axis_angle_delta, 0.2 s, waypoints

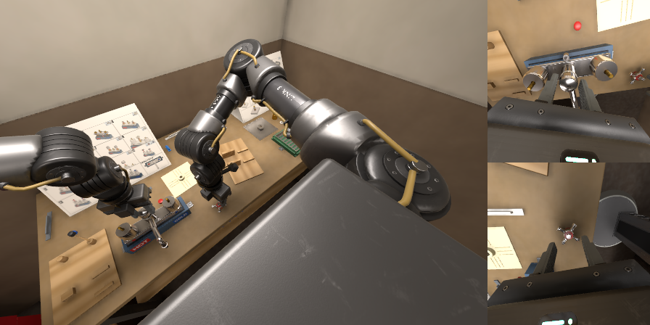R 374 -146 73, 1 0 -100, -98 -21 -1, 48. L 461 70 136, 0 0 -100, -41 -91 0, 40. Base. Camera 107 -49 643, 47 -40 -79, -65 -76 0

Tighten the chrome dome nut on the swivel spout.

right position: 0.0 0.0 0.0
left position: 0.0 0.0 0.0; rotation: 0.00 0.00 1.00 30.5
base: 0.0 0.0 0.0
